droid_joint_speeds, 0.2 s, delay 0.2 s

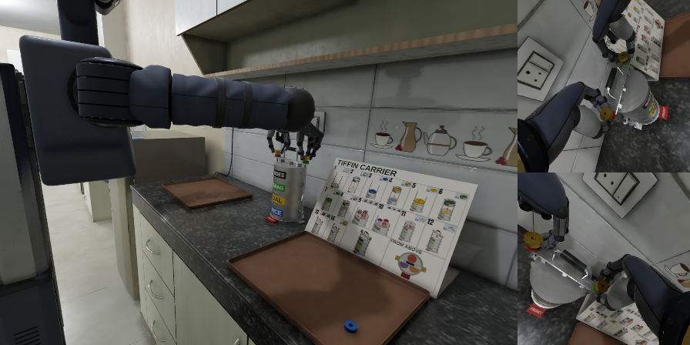R joints 87 24 -81 73 58 -71 50, 703 -108 268, 0 0 -100, 100 3 0, 19, tips 15 30 124, 24 63 125, 6 65 125, -10 40 57, -22 41 52. L joints 86 17 -76 56 87 -62 -13, 706 48 268, 0 0 -100, -67 75 0, 19, tips 16 -29 123, 24 -64 125, 6 -63 124, -9 -41 57, -21 -40 52. Torso joints 803. Base. Camera -26 -743 426, 61 76 -23, 78 -62 4

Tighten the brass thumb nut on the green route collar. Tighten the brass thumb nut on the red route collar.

[0.14, -0.44, -0.19, -0.56, 0.01, -0.60, 1.00, 0.96, 0.000, 0.000, 0.000, 0.000, 0.000, 0.000, 0.000, 0.000, 0.000, 0.000, 0.000, 0.000, 0.000, 0.000, 0.000, 0.01, -0.02, 0.03, -0.06, 0.04, -0.05, -0.12, 0.95, 0.000, 0.000, 0.000, 0.000, 0.000, 0.000, 0.000, 0.000, 0.000, -0.002, -0.007, -0.004, 0.000, 0.000, 0.000, -0.008, 0.000, 0.000, 0.00]
